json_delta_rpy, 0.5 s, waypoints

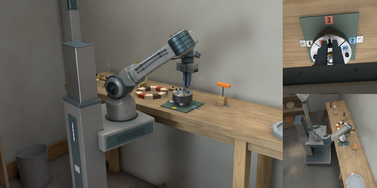R 462 -46 111, -1 1 -100, 19 -98 -1, 9. Base. Camera -892 -1448 720, 57 76 -32, 79 -61 -4

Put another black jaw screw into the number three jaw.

{"arm": {"position": {"x": -0.6, "y": 0.9, "z": -8.3}, "grip": 0.00}}
